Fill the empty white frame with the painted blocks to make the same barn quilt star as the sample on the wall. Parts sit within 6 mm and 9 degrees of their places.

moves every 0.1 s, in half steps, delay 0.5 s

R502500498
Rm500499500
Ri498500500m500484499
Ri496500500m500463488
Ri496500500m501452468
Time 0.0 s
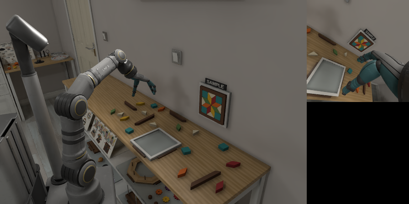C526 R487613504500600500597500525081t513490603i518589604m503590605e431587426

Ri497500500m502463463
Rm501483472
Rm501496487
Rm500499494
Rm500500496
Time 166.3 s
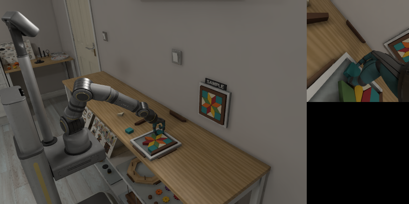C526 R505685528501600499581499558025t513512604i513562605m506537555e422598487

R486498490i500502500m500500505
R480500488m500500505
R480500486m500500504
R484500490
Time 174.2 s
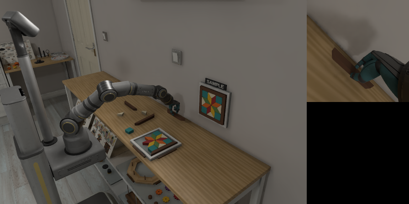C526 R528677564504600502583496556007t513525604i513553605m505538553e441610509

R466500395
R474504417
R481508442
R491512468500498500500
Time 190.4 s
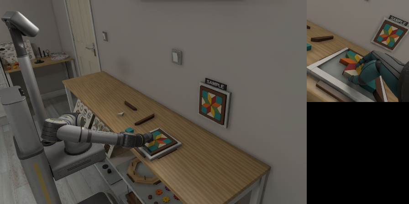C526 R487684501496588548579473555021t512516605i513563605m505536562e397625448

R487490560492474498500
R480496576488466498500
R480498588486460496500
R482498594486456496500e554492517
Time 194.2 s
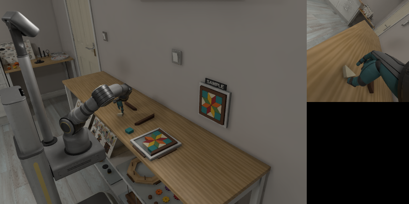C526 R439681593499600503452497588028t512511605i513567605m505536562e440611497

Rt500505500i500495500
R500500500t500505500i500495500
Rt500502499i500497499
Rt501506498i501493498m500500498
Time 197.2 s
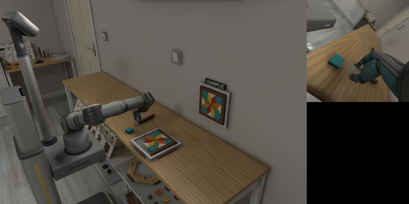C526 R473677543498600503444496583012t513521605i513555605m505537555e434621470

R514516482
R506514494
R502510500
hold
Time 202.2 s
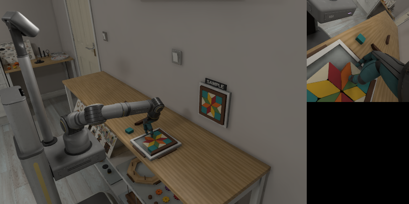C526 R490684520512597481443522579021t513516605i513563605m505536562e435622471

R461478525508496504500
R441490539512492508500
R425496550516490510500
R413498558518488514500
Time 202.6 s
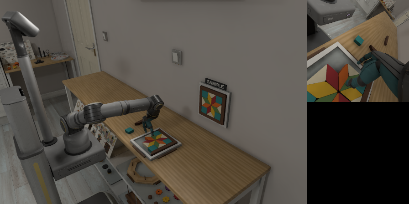C526 R489680521512598481443522579038t513505605i513574605m505536562e435620471

R406498564520488514500
R409498562520488514500
R415502556518488514500
R433508544514492512500
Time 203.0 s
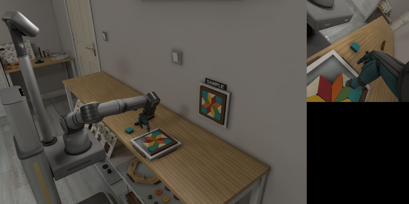C526 R482677526510599486440517578039t513504605i513574605m505536562e432619470

R453516531510494508500
R474520517
R490520508504498502500
R498514502
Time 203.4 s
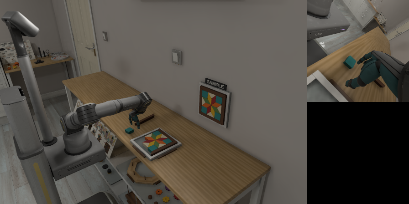C526 R467677536503600497434504575039t513504605i513574605m505536562e429619467

R500508502
hold
hold
R502500500
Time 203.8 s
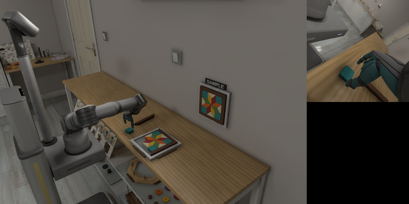C526 R459679541498600502432497573039t513504605i513574605m505536562e429620465

hold
hold
R502514500t500503500i500495500
R502526502498498500500
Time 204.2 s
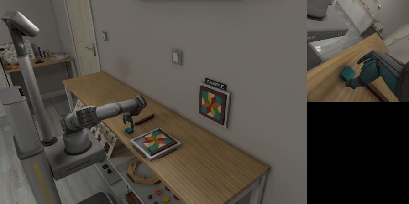C526 R458681541498600503431497573039t513504605i513574605m505536562e429621465

R500536502t500503500i500495500
R500534502t500503500i500495500
R500526500t500503500i500495500e508516496
R500516500t500503500i500495500
R500508500t500503500i500495500
Rt500504500i500495500
Rt500504500i500495500
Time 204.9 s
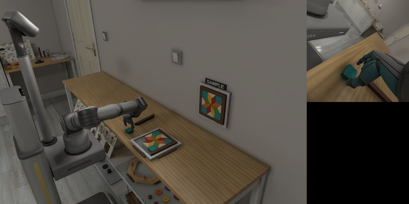C526 R459684541498600502431497572034t513507605i513570605m505536562e431622465

Rt500504500i500495500
Rt500501500i500498500
Rt500506499i500495499m500500498
Ri500494499m500500497
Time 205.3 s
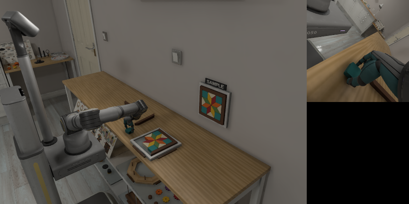C526 R458688541498600502431497572028t513510605i513564605m505536562e432624465

Rt500508499i501493499
R502496500i501493499m500500497
R502486500m500500497
R502476498
R506466494500502502500m500500497
R514462482500504502500
R527458465500506500500
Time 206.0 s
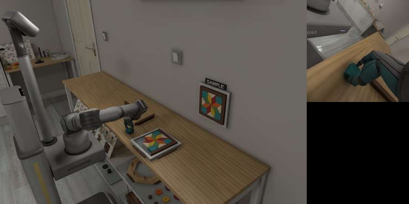C526 R458688541498600502431497572023t513512605i513560605m505536560e432624465

R543462443500510500500
R560468421500512500500
R570480406500514500500
R574490402500514500500
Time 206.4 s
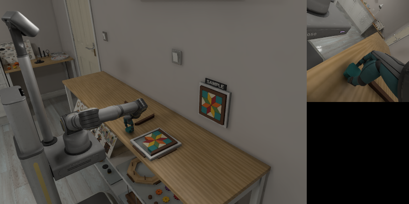C526 R459685541498600502431497572023t513513605i513560606m506536557e431623465

R564498413500514500500
R550506433498510500500
R531512459498508500500
R516516480
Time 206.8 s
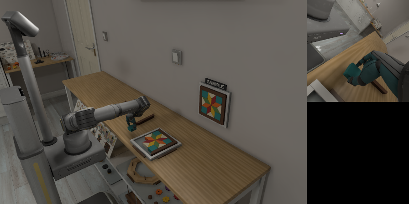C526 R465678533498600502435497576023t513513605i513560606m506536555e428622463

R508514492
R502510498
hold
R500502502
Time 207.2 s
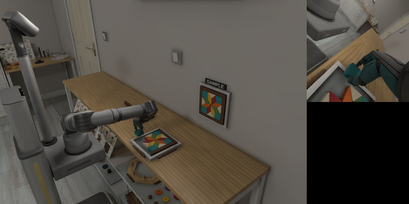C526 R476677518498600503441496580023t513513605i513560606m506536555e427624461

hold
hold
hold
hold
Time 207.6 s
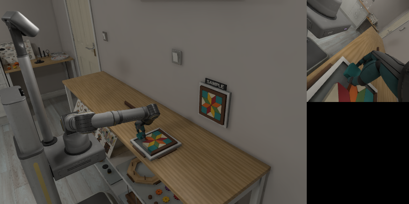C526 R478680515498600503442497581023t513513605i513560606m506536555e427625460

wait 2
R500510500502500500500
R500520500
R500526500502500498500
R500526500
R500520502
R502514502
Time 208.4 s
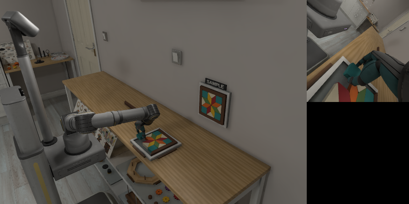C526 R478680516498600503442497581023t513513605i513560606m506536555e427625460

hold
hold
hold
Rt501505500i500495499m500501500
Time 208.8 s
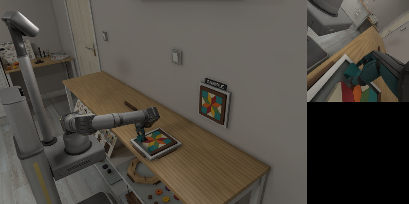C526 R478684516499600504442496581023t513513605i513560606m506536555e427627460

R500500502t500502500i500498500m500501500
R500500502496500498500t500499500i500501500m500499500
R500500502492500496500t500499500i500502500m500499500
R498496502486500490500t500498500i500502500
R498494504480500486500t500497500i500502500e490474508
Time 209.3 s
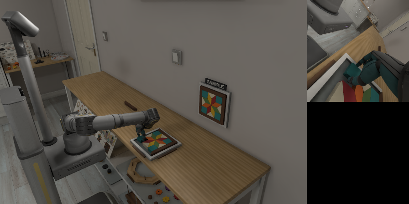C526 R478685516499600504442496581023t513512605i513560606m506536555e428627460

R500492502478500483500t500496500i500504500
R502494500480500486500t500499500i500505500m500500503
R506496492486500492500t500502500m500500505
R510498484m500500505
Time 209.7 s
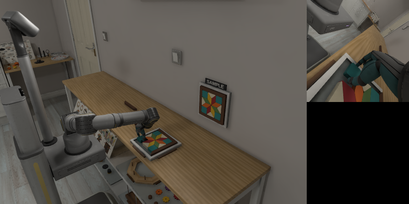C526 R478685516500600501442499581026t513511605i513562606m506536555e428627460

R514498480m500501504
R517500478
R512500484
hold
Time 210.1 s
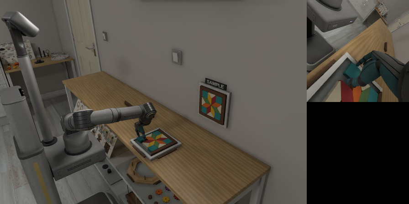C526 R478684516509599490443514581030t513508605i513566606m506536557e426622461

R504500498
R502500500
hold
hold
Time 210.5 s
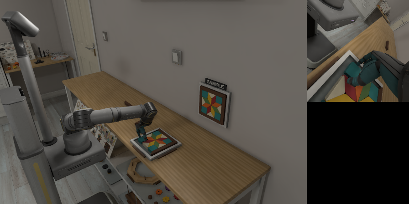C526 R480684512510599488443516580029t513511605i513568606m506537561e426622462

R498496504t500501500i500498500m500500501
R496490506t500505499i500494499m500500499
R496484506t500502500i500498500m500500501
R498478504t500503500i500497500
R500470506t500501500i500501500
R502464512
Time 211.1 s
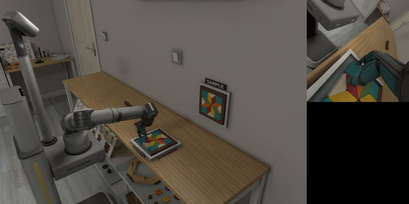C526 R481684512510599488443516580029t513511605i513568606m506537562e426622462

R503470530502498500500
R503480550504496502500
R504490576506496504500
R504496596508494506500
